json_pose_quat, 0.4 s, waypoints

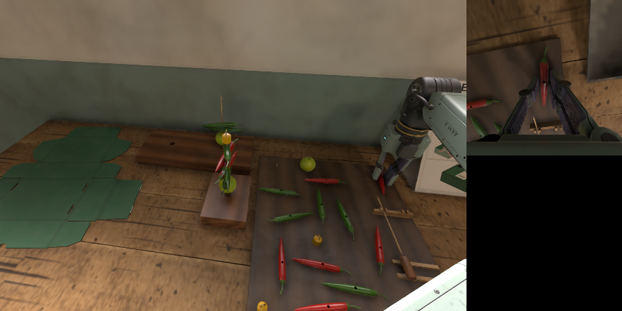R 757 -343 894, 0 0 -100, -17 -99 0, 21. Base. Camera 240 12 1357, 75 11 -65, 15 -99 0
{"arm": {"position": [0.757, -0.343, 0.894], "rotation": [0.001, 0.996, -0.085, 0.001], "gripper": 0.021}, "base": [0.000, 0.000, 0.000]}

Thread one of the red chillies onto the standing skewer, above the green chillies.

{"arm": {"position": [0.757, -0.342, 0.888]}}
